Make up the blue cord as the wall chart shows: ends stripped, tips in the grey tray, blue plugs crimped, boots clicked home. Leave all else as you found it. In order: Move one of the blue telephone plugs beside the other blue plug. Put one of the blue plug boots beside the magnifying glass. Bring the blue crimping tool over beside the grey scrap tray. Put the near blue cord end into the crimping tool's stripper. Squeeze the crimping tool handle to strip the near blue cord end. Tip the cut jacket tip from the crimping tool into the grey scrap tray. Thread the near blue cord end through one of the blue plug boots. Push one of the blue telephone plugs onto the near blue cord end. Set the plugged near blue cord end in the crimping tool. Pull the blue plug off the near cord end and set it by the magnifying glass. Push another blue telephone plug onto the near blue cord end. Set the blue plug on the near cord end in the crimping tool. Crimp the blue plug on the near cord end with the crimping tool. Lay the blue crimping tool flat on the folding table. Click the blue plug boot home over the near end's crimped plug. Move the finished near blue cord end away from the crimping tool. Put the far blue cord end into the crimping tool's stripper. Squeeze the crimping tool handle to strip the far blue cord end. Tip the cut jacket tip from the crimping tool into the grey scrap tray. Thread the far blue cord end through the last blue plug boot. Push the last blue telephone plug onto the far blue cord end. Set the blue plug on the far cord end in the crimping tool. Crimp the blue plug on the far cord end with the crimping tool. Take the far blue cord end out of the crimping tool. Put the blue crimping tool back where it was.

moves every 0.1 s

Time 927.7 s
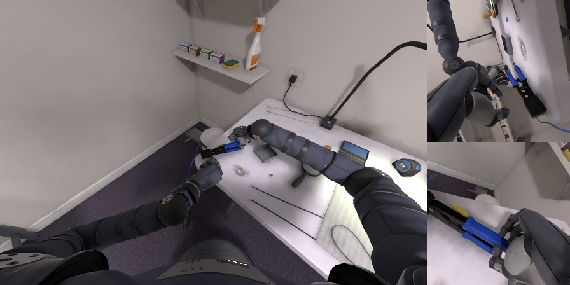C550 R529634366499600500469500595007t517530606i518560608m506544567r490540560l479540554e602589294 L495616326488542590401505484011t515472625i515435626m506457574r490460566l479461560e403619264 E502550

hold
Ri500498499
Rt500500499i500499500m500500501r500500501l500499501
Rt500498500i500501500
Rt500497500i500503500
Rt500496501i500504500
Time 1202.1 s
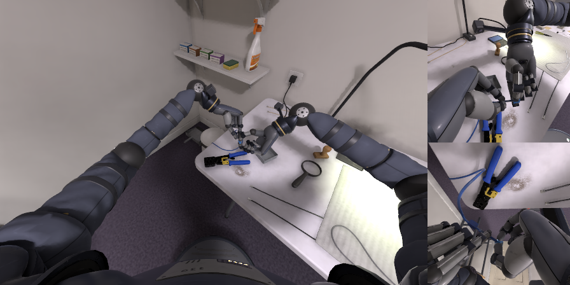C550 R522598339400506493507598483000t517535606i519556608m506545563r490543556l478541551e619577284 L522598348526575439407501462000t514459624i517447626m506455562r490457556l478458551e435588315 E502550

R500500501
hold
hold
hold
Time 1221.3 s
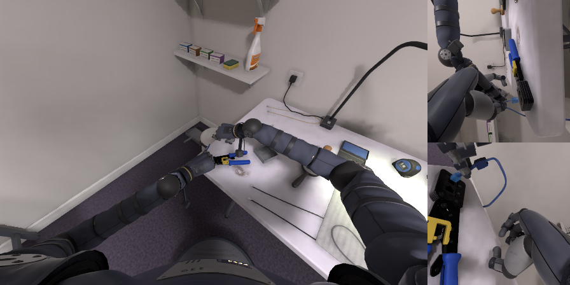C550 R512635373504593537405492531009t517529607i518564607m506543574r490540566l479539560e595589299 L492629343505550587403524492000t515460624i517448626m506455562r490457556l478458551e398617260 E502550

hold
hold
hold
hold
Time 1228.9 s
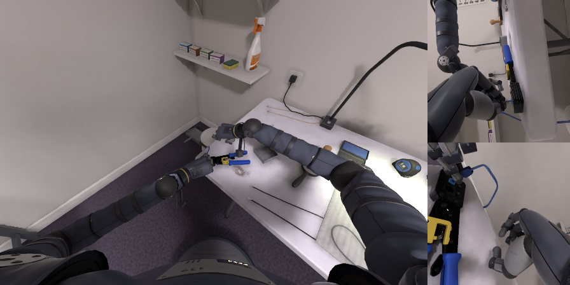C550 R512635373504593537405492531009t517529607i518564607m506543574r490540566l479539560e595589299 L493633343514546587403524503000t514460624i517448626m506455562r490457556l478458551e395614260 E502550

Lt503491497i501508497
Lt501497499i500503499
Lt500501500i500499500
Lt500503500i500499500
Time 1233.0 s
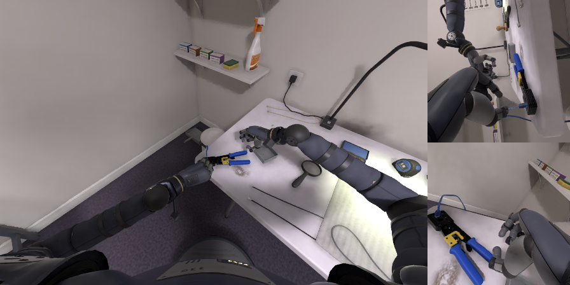C550 R534621355468595505450478584009t517529607i518564607m506543574r490540566l479539560e618589276 L490624331514547587403524503008t515470624i515437625m507457574r490460566l478461560e390612253 E502550

R520506485492512511500
R519509486492512511500
R517514488491512510500
R513517491491511509500
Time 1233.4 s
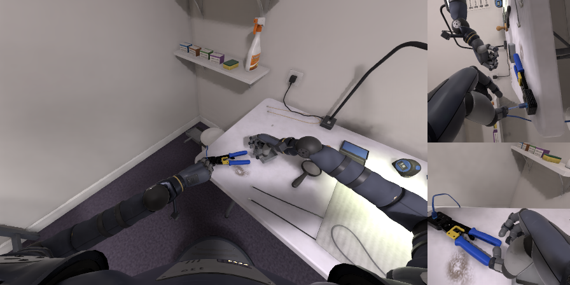C550 R542626348452588500472484595009t517529607i518564607m506543574r490540566l479539560e624588265 L490624331514547587403524503008t515470624i515437625m507457574r490460566l478461560e390612254 E502550

R507512495495507506500
hold
hold
hold
R500500500i499500501
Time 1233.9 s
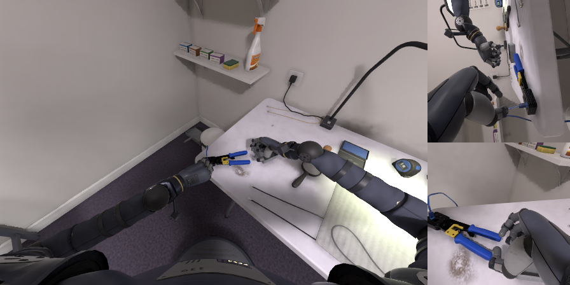C550 R544628347449586500476486596009t517529607i518565607m506543574r490540566l479539560e625589262 L490624331514547587403524503008t515470624i515437625m507457574r490460566l478461560e390612253 E502550

Rt501498504i499504506
Rt500487513i497516515
Rt501475517i497531515
Rt499466511i499533507
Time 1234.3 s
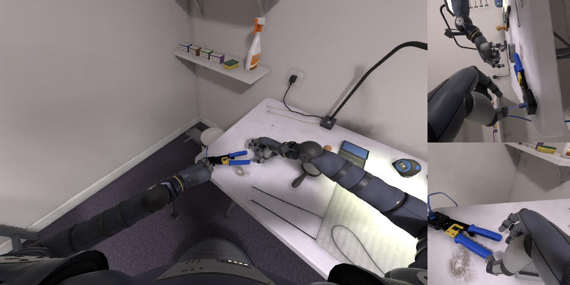C550 R544628347449586500476486596042t518510623i514591625m506543574r490540566l479539560e625589262 L490624331514547587403524503008t515470624i515437625m507457574r490460566l478461560e390612253 E502550

Rt499472503i501521501
Rt497485499i501509499
Rt498495499
hold
Rt500499500
Rt500503501i500492502
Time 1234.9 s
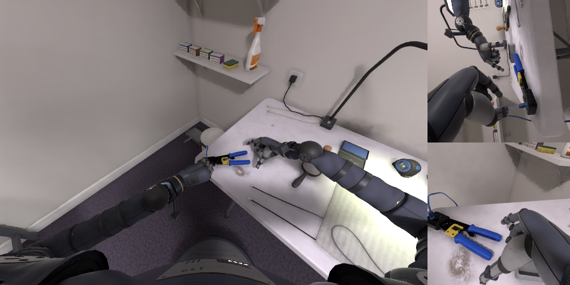C550 R544628347449586500476486596071t515488623i515605624m506543574r490540566l479539560e625589262 L490624331514547587403524503008t515470624i515437625m507457574r490460566l478461560e390612253 E502550

Rt500512501i500483501
Rt500513501i500485501
Rt500511500i500489500
Rt500510500i500488500
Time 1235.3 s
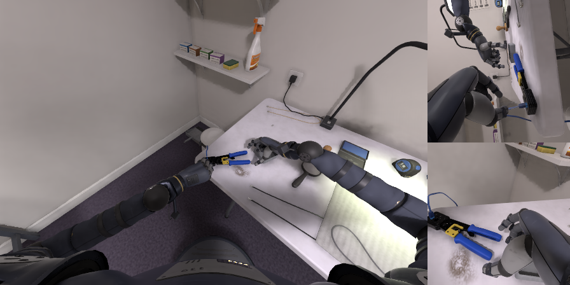C550 R544628347449586500476486596046t515503625i515586626m506543574r490540566l479539560e625589262 L490624331514547587403524503008t515470624i515437625m507457574r490460566l478461560e390612253 E502550

Rt500512500i500488500
Rt500512500i500488500
Rt500510500i500495500
Rt500509500i500496500
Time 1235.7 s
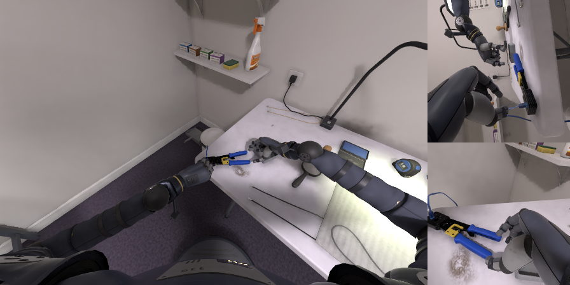C550 R544628347449586500476486596026t515517625i515573626m506543574r490540566l479539560e625589262 L490624331514547587403524503008t515470624i515437625m507457574r490460566l478461560e390612253 E502550

Rt500500499i500496499l500500499
Rt499500500i500498500l501500500
Rt500501500i500499500
Rt500507499i500495499m500500498r500500499l500500499
Rt500501500i499500500m500501500r499500500l499500500
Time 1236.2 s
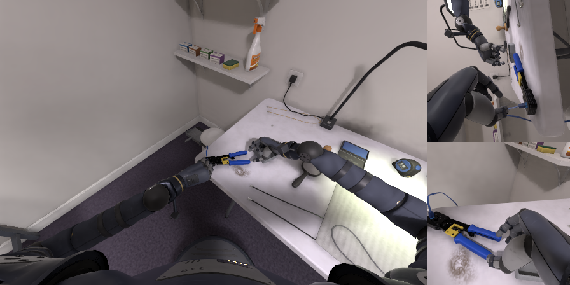C550 R544628347449586500476486596021t515520624i515570625m506543574r490540566l479539559e625589262 L490624331514547587403524503008t515470624i515437625m507457574r490460566l478461560e390612253 E502550

Rt500504500i500497500m500500499l500500499
Rt500501501i500502501m500500501r500500501l500500501
R500501500t500501500
R496507500i500502500
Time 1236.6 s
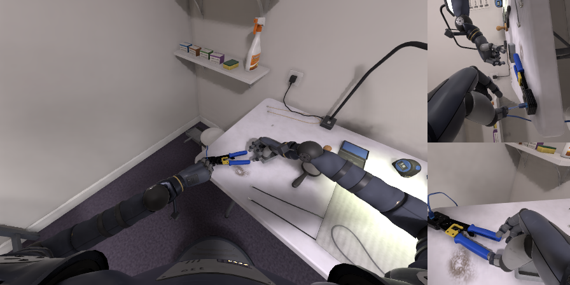C550 R544629348449586500476486596019t515523624i515571626m506543574r490540566l478539560e625589262 L490624331514547587403524503008t515470624i515437625m507457574r490460566l478461560e390612253 E502550

R491514500
R492512500e496505503
hold
hold
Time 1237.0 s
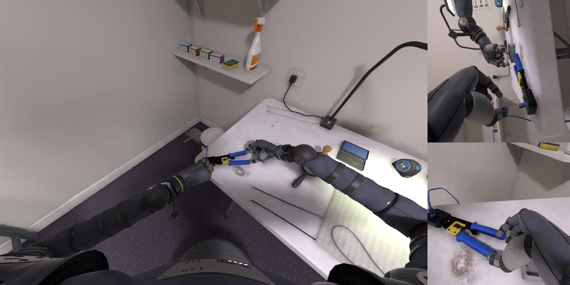C550 R541632348449586500476486596019t515522624i515571625m506544574r490540566l478539560e624591263 L490624331514547587403524503008t515470624i515437625m507457574r490460566l478461560e390612253 E502550

hold
hold
R500502495500501500500
R499504492500502500500
R496509494500502500500
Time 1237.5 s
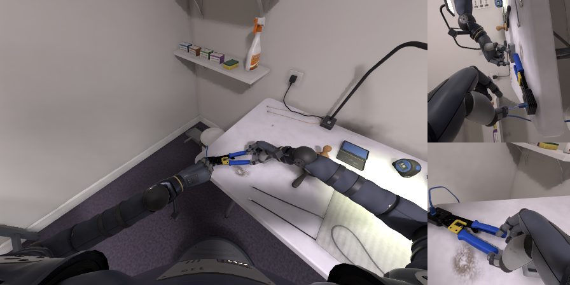C550 R541633346449586501478486596019t515522624i515571625m506544574r490540566l478539560e624591261 L490625331514547587403524503008t515470624i515437625m507457574r490460566l478461560e390612253 E502550

R492512498
R492513500
R493511500
R495508500
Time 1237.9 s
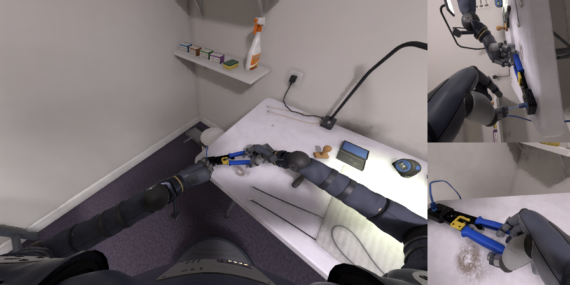C550 R538638345449586501478486597019t515522624i515571625m506544574r490540566l478539560e621595261 L490625331514547587403524503008t515470624i515437625m507457574r490460566l478461560e390612253 E502550

R497505500
hold
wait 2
Rt500504500i500495500
hold
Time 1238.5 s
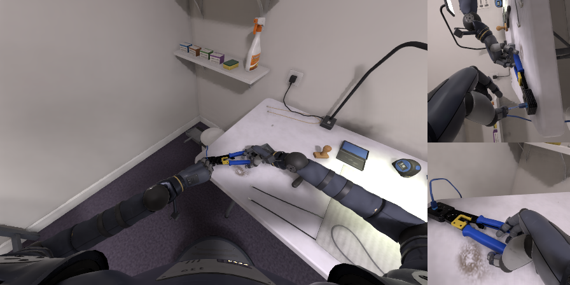C550 R537639345449586501478486597018t516523624i515570625m506543574r490540566l478539560e621596262 L490624331514547587403524503008t515470624i515437625m507457574r490460566l478461560e390612253 E502550

Rt499504500i499495500
Rt499503500i500495500
Rt499503500i500495500
Rt499503500i500494500
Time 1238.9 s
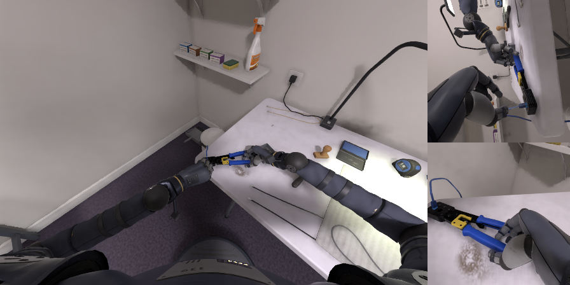C550 R537640345449586501478486597010t516528624i515563626m506543574r490540566l478539560e621596262 L490624331514547587403524503008t515470624i515437625m507457574r490460566l478461560e390612253 E502550

Rt499504500i500494500
Ri501494500
Rt499501500i500500499
Rt500504499i501494498r500500499l501500499
Rt501509497i502489496m500500497r500500497l501500497
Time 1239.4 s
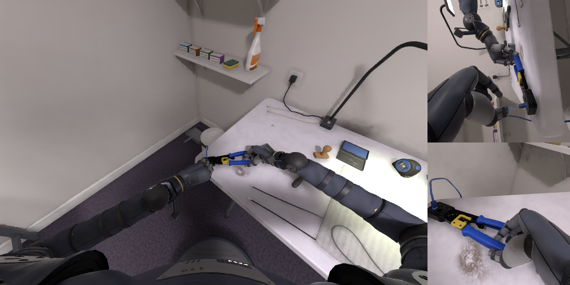C550 R537640345449586501479486597006t515530624i516560626m506544574r490540566l479539560e621596262 L490624331514547587403524503008t515470624i515437625m507457574r490460566l478461560e390612253 E502550

Rt501512496i503486495
Rm500500497r500500497l501500497
Rt500508498i501491497m500500497r500500497
Rt500509498i501490497m500500497r500500497l500500498
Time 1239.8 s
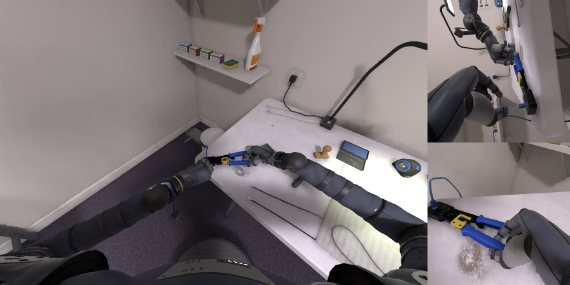C550 R537640345449586501479486597005t516531624i516558625m506544569r490540562l479539556e621596262 L490624331514547587403524503008t515470624i515437625m507457574r490460566l478461560e390612253 E502550

Rt500511497i501489496m500500497r500500497l500500498
Rt500507498i501493498m500500497r500500497l500500498
Rt499505499i500495499m500500497r500501498l500501498
Rm500501498
Ri501494498r499502499l500501499
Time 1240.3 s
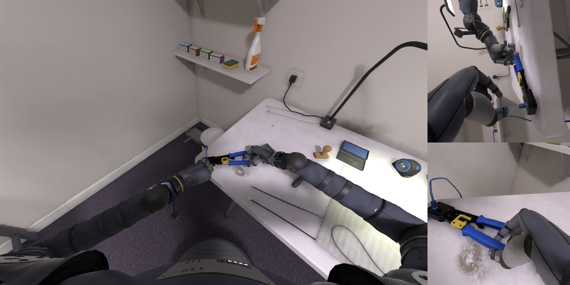C550 R537640345449586501479486597006t516530624i516559626m507545565r490541558l479540553e621596262 L490624331514547587403524503008t515470624i515437625m507457574r490460566l478461560e390612253 E502550

Rl500501500
hold
hold
Rt500507498i501492498
Rt500508498m500500499l500500499
Rr500501499
Rm500500498
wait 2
R500499500497500499500
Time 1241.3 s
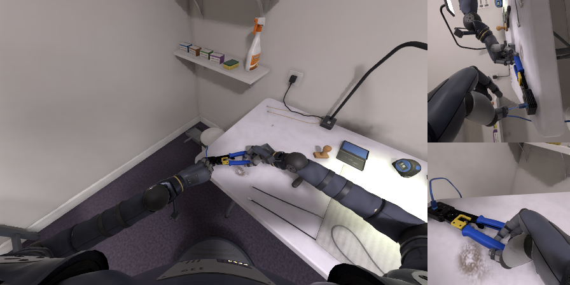C550 R537640345449586501479487597006t516531624i516559626m507545563r490543557l478541552e621596262 L490624331514547587403524503008t515470624i515437625m507457574r490460566l478461560e390612253 E502550

R500498501495500499500
R499495503493500499500
R499493504491500498500
R499492505489500497500t501510497i502490496r500500499l500501499
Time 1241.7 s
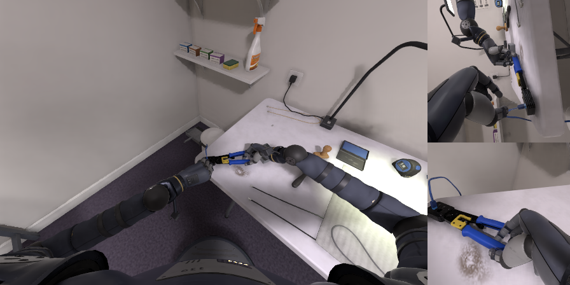C550 R537638346451587490479499598006t516530624i516558626m507545563r490543557l478541552e620595266 L490624331514547587403524503008t515470624i515437625m507457574r490460566l478461560e390612253 E502550

R499492505487500497500t501512497i502488496
R498491506487499497500t501514496i502487495
R498491506487499497500t501515495i502485494
R499492507486500497500t501517494i503483493 L500500500
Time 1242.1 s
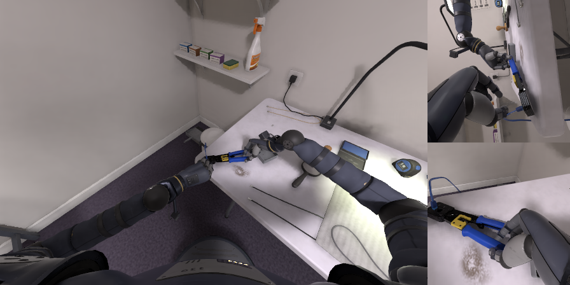C550 R536635348455585472478520596005t516531624i516558625m507545563r490543556l478542551e616593275 L490624331514547587403524503008t515470624i515437625m507457574r490460566l478461560e390612253 E502550

R499492508486500497500i503482493
R499494505491500498500
hold
hold
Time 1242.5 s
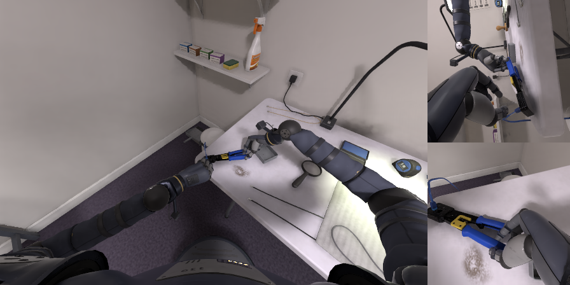C550 R536633349457583463479531593004t516532624i516558625m507545563r490543556l478542551e613591281 L490625331514547587403524503008t515470624i515437625m507457574r490460566l478461560e390612253 E502550

hold
hold
hold
hold
